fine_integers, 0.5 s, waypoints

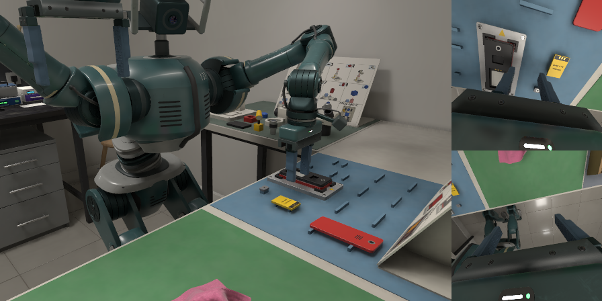R 311 -356 1140, 0 0 -100, 0 -100 0, 110. L 422 76 879, 1 0 -100, -3 -100 0, 48. Base. Camera 796 -591 1195, -63 70 -33, 74 67 0
31145,-35578,113970,31409,2,1,11000,42237,7617,87881,-31410,425,-111,4791,0,0,0

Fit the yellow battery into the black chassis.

31143,-35568,113960,31414,3,5,11000,43847,418,86711,-31408,294,-93,4791,-14,4,1
